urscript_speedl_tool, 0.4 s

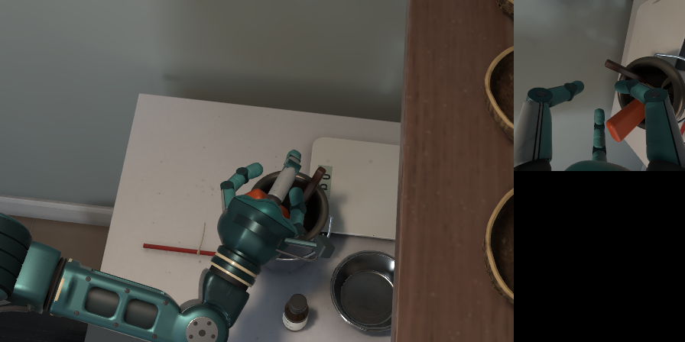R 49 969 475, 32 38 87, -40 88 -24, 55, tips 0 -36 152, 31 18 152, -31 18 153. Camera 1183, 2 90 45, 100 -2 0

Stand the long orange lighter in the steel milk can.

speedl(in_tool([-0.040, -0.107, -0.162, 0.00, 0.00, 0.00]), a=5)
rq_move(162)
set_thumb([0.000, 0.000, 0.000])
set_index([0.000, 0.000, 0.000])
set_middle([0.000, 0.000, 0.000])
